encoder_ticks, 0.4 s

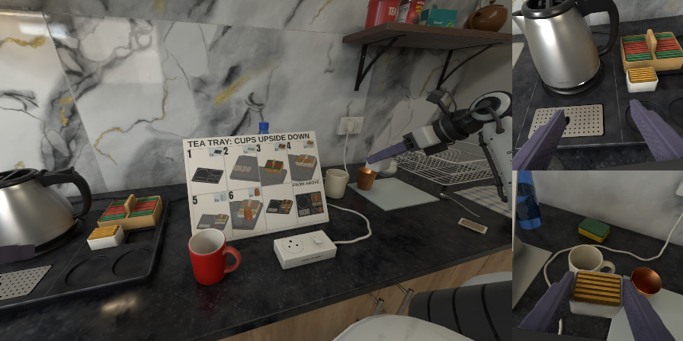R joints 126 120 -71 86 -96 91 -22, 247 -758 193, 72 -24 -65, -31 -95 0, 64. L joints 103 40 -93 104 -114 54 48, 621 77 137, 69 -35 -63, -45 -89 0, 89. Torso joints 242. Base. Head -46 24. Camera 134 -67 406, 63 -66 -41, -72 -69 0
3477,3411,1240,3026,955,3080,1803,64,3221,2508,991,3233,748,2666,2594,89,242,0,0,2048,1520,2322

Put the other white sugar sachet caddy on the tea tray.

3491,3383,1225,3177,996,3102,1940,54,3247,2650,997,3377,704,2769,2709,98,243,0,0,2048,1520,2322
